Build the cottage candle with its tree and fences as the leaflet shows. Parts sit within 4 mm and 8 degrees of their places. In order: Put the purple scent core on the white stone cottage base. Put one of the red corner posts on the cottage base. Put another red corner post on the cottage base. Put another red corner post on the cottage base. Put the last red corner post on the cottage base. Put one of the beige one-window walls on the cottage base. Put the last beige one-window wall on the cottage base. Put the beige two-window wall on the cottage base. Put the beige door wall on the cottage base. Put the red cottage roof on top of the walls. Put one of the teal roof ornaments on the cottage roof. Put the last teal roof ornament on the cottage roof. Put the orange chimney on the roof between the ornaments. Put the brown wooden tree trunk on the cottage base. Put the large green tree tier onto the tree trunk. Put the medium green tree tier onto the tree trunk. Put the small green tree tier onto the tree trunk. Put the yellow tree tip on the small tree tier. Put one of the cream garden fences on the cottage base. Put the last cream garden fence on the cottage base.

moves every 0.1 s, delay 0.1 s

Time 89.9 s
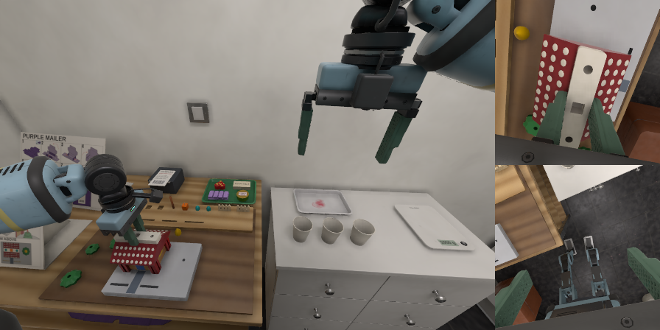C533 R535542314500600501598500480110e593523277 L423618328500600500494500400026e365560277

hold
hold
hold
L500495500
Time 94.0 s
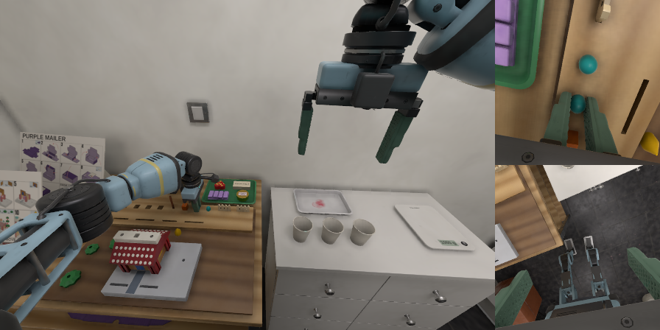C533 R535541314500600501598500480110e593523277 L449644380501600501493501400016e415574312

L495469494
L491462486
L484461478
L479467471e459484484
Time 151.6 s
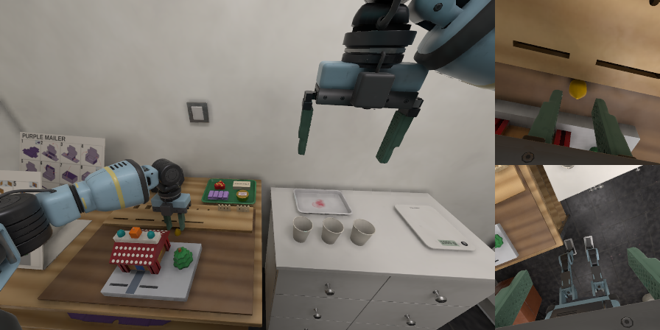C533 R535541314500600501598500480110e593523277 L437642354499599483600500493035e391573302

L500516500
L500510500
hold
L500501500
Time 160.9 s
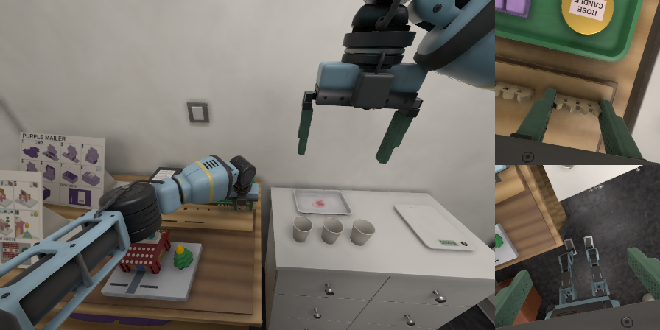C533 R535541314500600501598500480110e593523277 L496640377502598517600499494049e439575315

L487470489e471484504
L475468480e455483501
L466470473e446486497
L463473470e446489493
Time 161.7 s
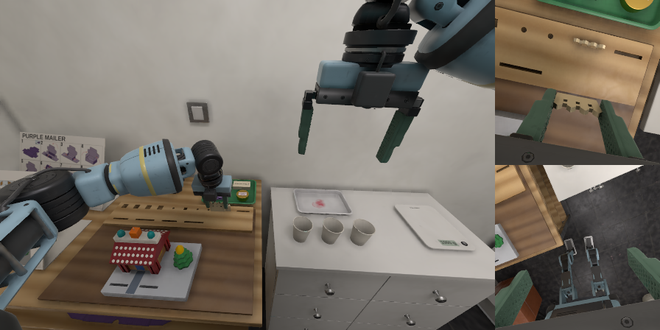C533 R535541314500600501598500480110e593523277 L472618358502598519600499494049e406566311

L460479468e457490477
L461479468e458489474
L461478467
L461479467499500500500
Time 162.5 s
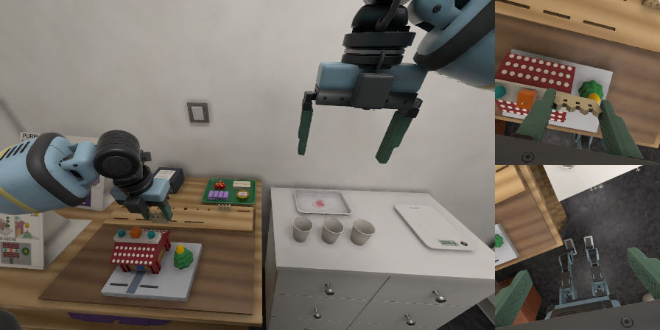C533 R535541314500600501598500480110e593523277 L436599330502598519600499494049e368557282

L459482467
L459487467
L460499467
L464514470
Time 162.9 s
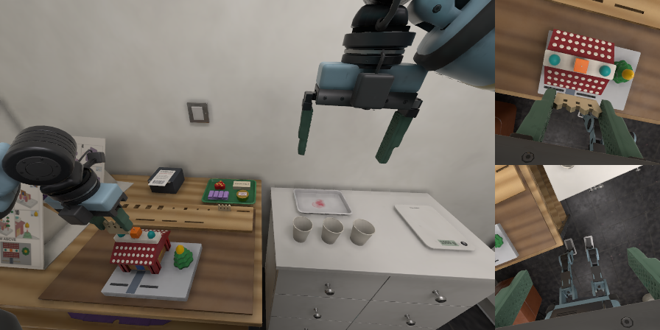C533 R535541314500600501598500480110e593523277 L421594317502598519600500494049e359554266

L476532480
L487546490
L495553497
L499554500
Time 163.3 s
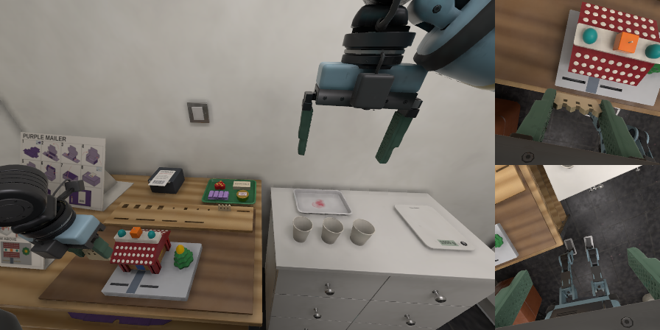C533 R535541314500600501598500480110e593523277 L412609310501598518600500494049e354553248

L500550501
L500544500
L500533500
L500521500
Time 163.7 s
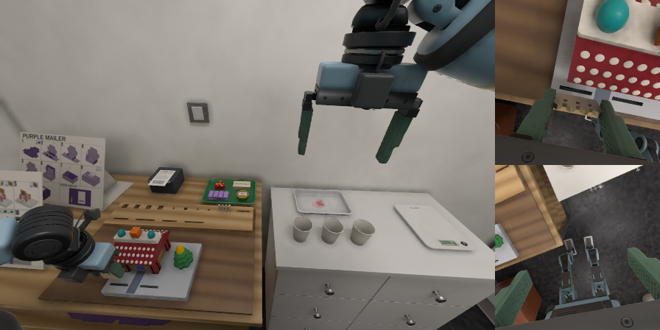C533 R535541314500600501598500480110e593523277 L412631310502598518600499494049e354555251

L500510500
hold
hold
hold
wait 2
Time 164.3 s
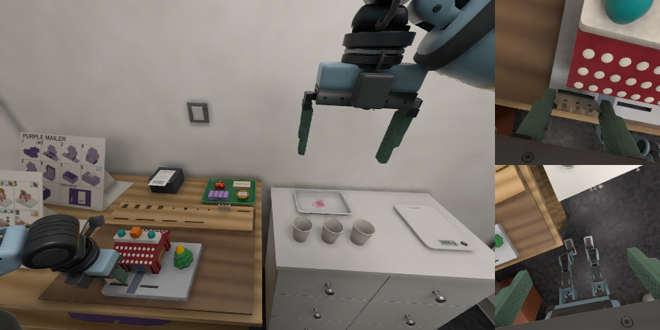C533 R535541314500600501598500480110e593523277 L412633310502598518600499494049e354556252

L500499500
hold
L500499500
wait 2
L500505501
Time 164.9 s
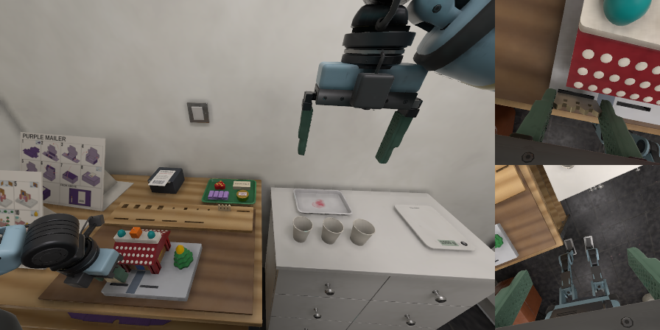C533 R535541314500600501598500480110e593523277 L412633310502598518600499494049e354556252

L500509501
L500509500
L500506500
L500506500
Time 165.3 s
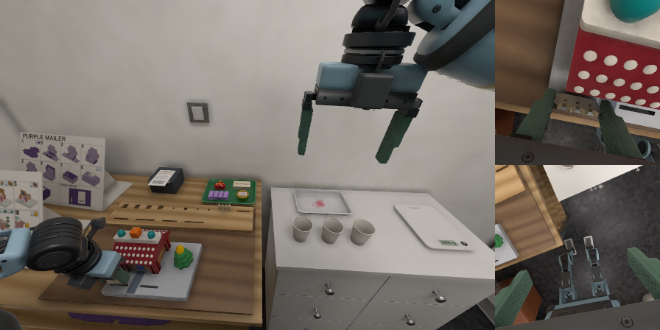C533 R535542314500600501598500480110e593523277 L412636310502598518600499494049e355556253

L500507500
L500508500501500500500
L500508500
L500507500
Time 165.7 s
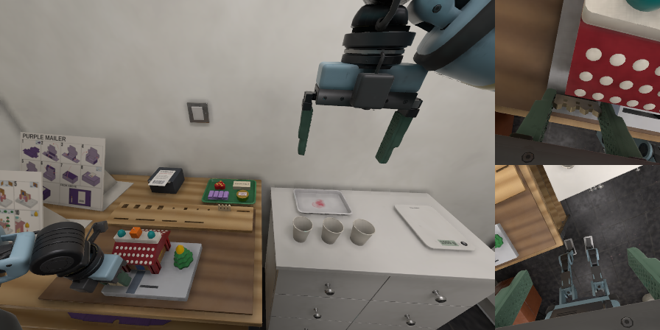C533 R535541314500600501598500480110e593523277 L412639310502598519600499494049e355557254

L499505500
hold
L500501500
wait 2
L500501500500500500515
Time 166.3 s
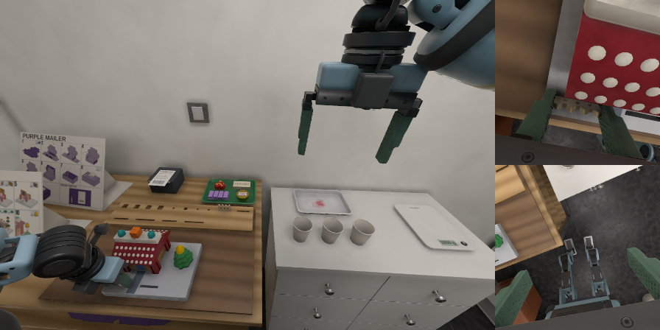C533 R535541314500600501598500480110e593523277 L412641310502598519600499494049e355557254

hold
hold
hold
L500494500
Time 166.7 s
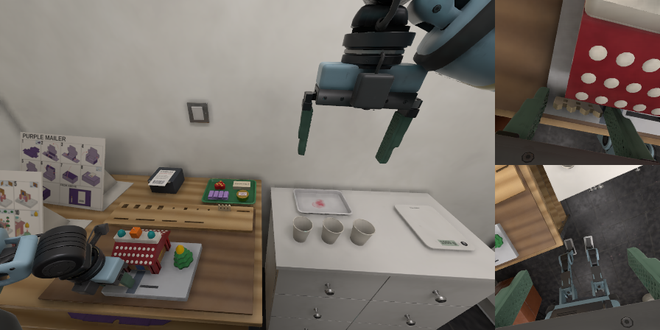C533 R535541314500600501598500480110e593523277 L412641310502598519600499494064e355557254

L500485500
L500473500499500500500
L500463499e497496490
L501455499498500500500e497496490
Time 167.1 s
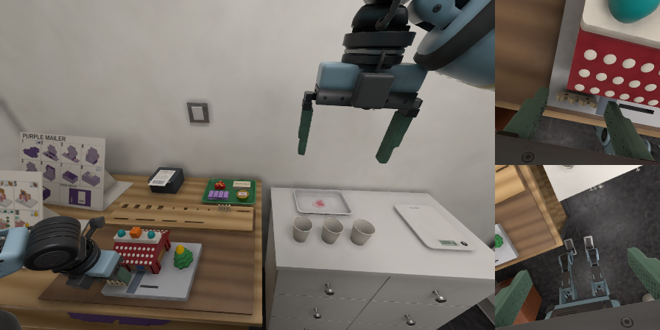C533 R535541314500600501598500480110e593523277 L412633310502598518600499494064e354556252

L501450499e498497491
L502446502498500500500
L506450505497500500500
L515456516498500500500
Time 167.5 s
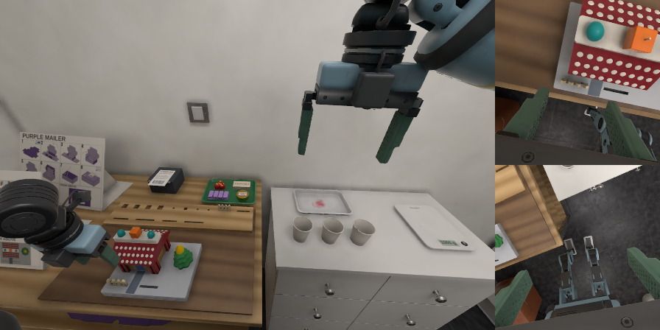C533 R535541314500600501598500480110e593523277 L412611310501599516600500494064e354554249

L525468527498500500500
L532483535497500500500
L536496538497500500500e526503558
L536505539498500501500
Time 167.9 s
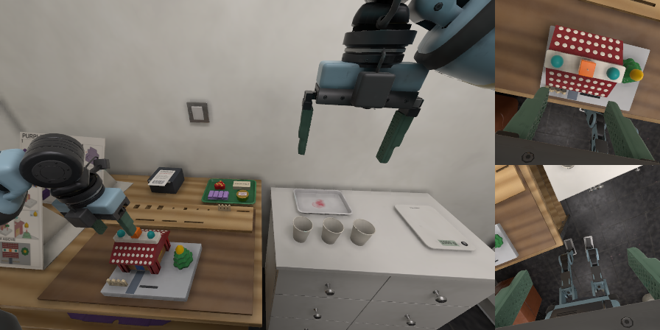C533 R535541314500600501598500480110e593523277 L423599322502599512600499494064e359555266

L536508539499500501500
L536511538499500500500
L536512538498500500500
L536513539
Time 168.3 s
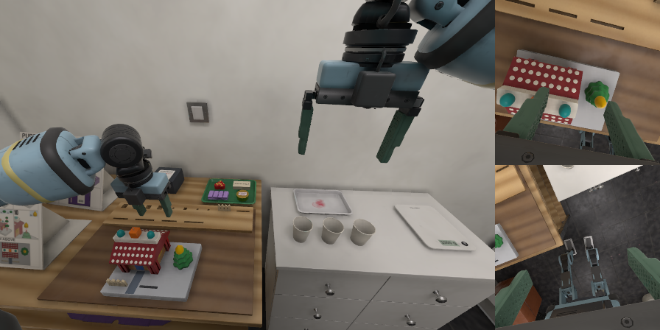C533 R535541313500600501598500480110e593523277 L439603338501600509600499494064e372557288

L536513539499500500500
L536512539499500500500e542503530
L535512538498500500500e545502528
L535513538e547503525
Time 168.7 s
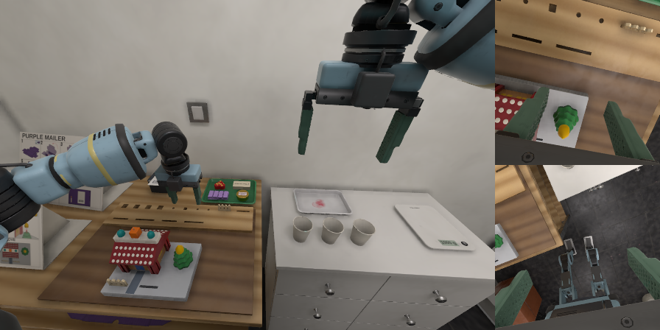C533 R535541314500600501598500480110e593523277 L454608355501600506600499494064e390560303

L535517538499500500500e549506522
L533520537499500500500e551507518
L530527535499500500500e553510514
L525533529499500500500e549512509
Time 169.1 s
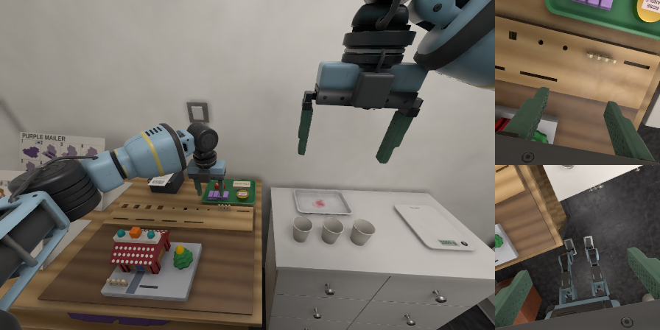C533 R535541314500600501598500480110e593523277 L469615371501600502600499494064e412562313

L518538521499500500500
L510535513
L504527507
L500516502
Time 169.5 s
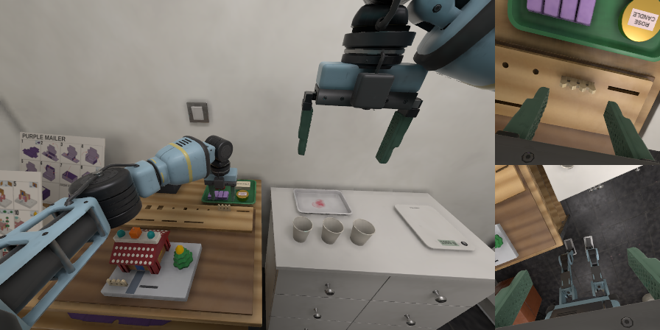C533 R535541314500600501598500480110e593523277 L477630378501600500600499494064e430567316

L499507500500500500500
hold
hold
hold
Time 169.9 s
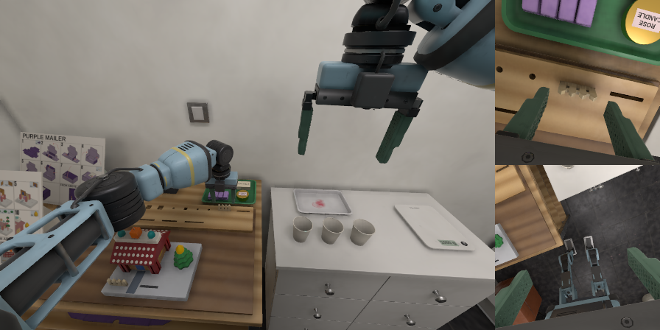C533 R535541314500600501598500480110e593523277 L477633379501600500600499494064e431570316

hold
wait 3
L500507500
L500514500
L500519500
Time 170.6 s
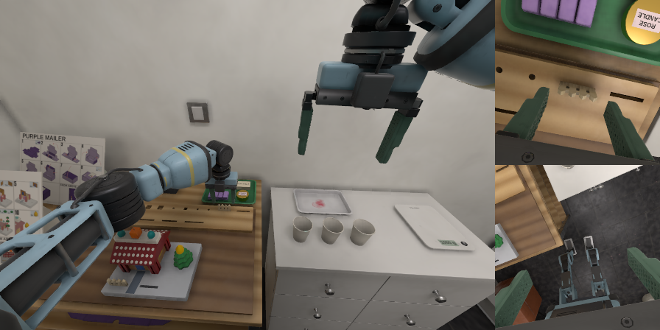C533 R535541314500600501598500480110e593523277 L476634379501600500600499494064e431570316

L500518501
L500514500
L501509500
L500504500
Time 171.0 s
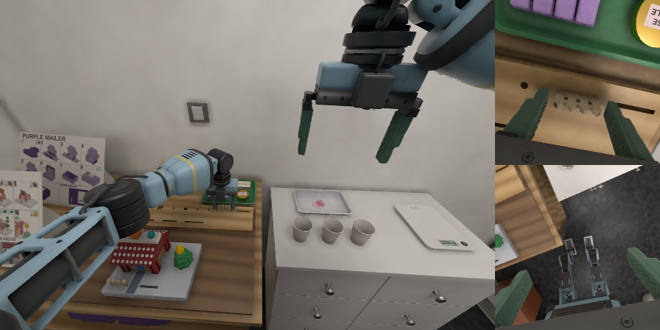C533 R535541314500600501598500480110e593523277 L477642379501600500600499494064e434574315

hold
L500500500
L500500500500500500478
hold
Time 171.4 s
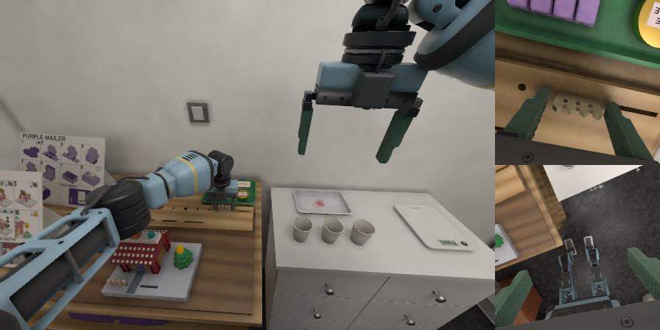C533 R535541314500600501598500480110e593523277 L477642379501600500600499494064e434574315

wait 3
L500501500500500500492
hold
hold
L500491500
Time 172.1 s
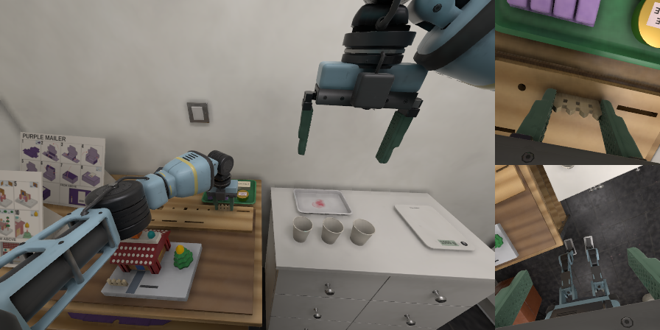C533 R535541314500600501598500480110e593523277 L477642379501600500600499494049e434574315

L500479499
L497465495
L492458488e471479501
L486457479e460479498
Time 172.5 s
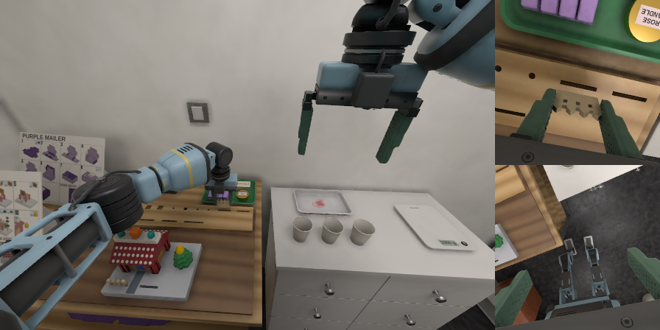C533 R535541314500600501598500480110e593523277 L476632377501600501600499494049e430571315

L481462470e454483494
L478470464
L475475461
L474479458
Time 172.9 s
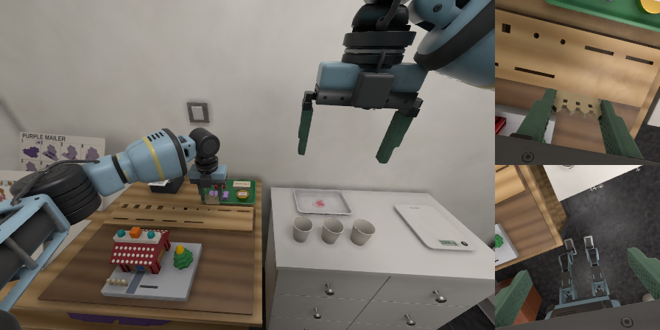C533 R535541314500600501598500480110e593523277 L467616364501600501600499494049e411563313

L473481456
L473484456
L473484456e461492477
L474484457e463490475
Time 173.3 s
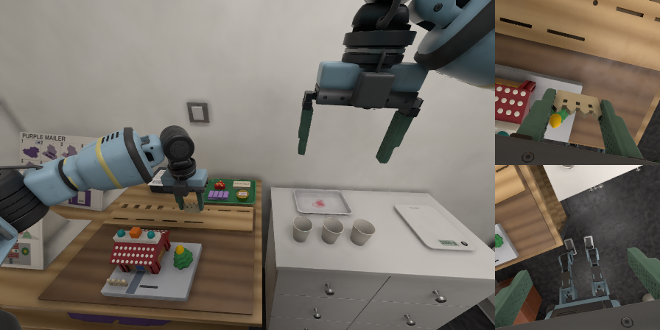C533 R535541314500600501598500480110e593523277 L456608346501600502600499494049e392561304

L474484457
L473485457
L472488456
L472493455499500499500
